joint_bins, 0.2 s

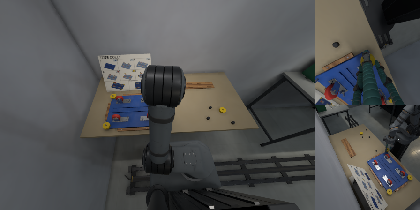R joints -86 94 16 133 -10 36 58, 330 118 80, -1 0 -100, -97 -26 1, 46. Torso joints 733. Base. Camera 12 165 735, 56 -4 -83, -6 -100 0

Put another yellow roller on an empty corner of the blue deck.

127 128 134 129 130 120 131 85 128 128 128 128
